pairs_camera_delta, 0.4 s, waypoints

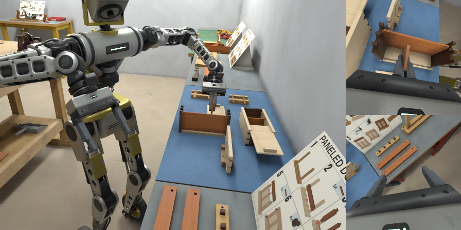R -159 56 650, 47 88 1, -62 34 -71, 96. L 182 -31 1190, -12 95 -28, -99 -10 10, 5. Base. Camera 611, 4 -89 -46

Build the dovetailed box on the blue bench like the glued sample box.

L: position x=-2 y=+6 z=-5 rotation rx=-0.4 ry=-0.1 rz=+0.0 grip=-5 | base forward=+0 left=+0 turn_left=+0.0
